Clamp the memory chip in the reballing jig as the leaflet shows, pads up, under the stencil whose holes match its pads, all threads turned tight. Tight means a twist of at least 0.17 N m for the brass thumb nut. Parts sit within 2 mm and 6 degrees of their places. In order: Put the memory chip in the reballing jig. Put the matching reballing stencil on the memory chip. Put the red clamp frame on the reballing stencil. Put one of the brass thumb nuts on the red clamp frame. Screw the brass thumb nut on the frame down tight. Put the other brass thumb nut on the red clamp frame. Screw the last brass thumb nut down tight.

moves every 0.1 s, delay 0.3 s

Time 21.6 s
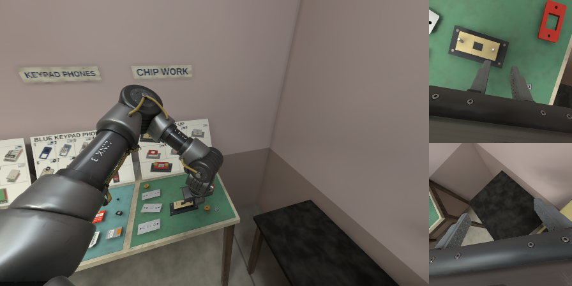C530 R640580284506566575596516478110e655554178 L484635363481589541592502539034e457531348

L511526502505496501500
L503521501
L501511500500500500500
L501504499
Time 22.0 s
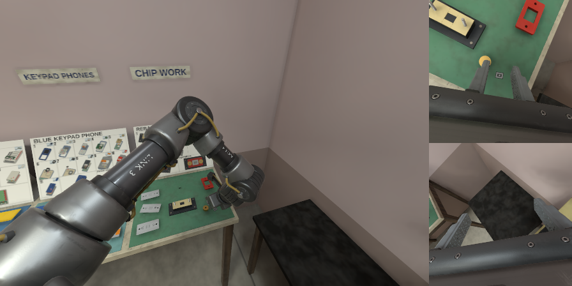C530 R640581285506566575596516478110e653554178 L500639364467580550584500554037e486538341

L500500500
hold
hold
hold
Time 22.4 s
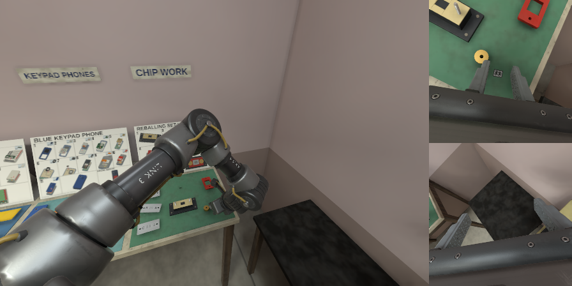C530 R640580284506566575596516478110e653554178 L502645364466579551583500556037e490544339

L500498500495506502500
L500497499489514505500
L500498500483523507500
L500501499479529508500
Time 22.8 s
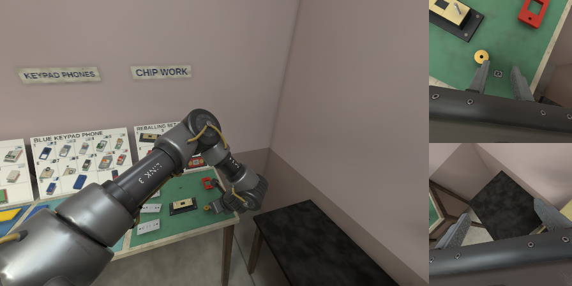C530 R640580284506566575596516478110e653554178 L502645364466579551583500555037e490544340

L501501499477533507500e467493513
L501502498477535506500e460501516
L500502499478536504500e460504515
L500502499480537503500e460510514
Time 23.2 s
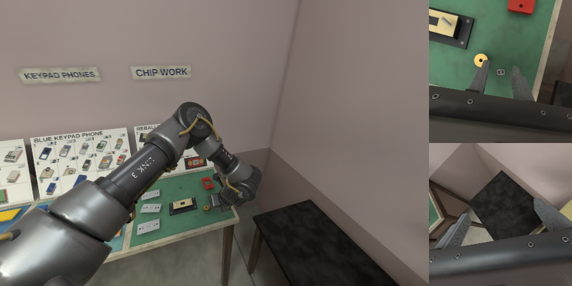C530 R640580284506566575596516478110e653554178 L502645364472586543594517529037e483540342

L500501499481538501500
L500501499482539500500
L501500499483539498500
L501500498484539496500
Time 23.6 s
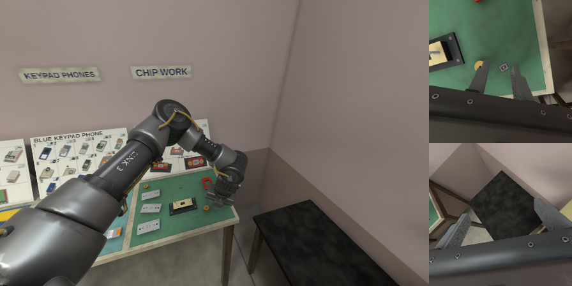C530 R640580284506566575596516478110e653554178 L502645364481594528595524482037e468541348

L501500499486539494500e473507505
L501500499487539493500
L500501499488540491500
L501500499489540489500e481507502
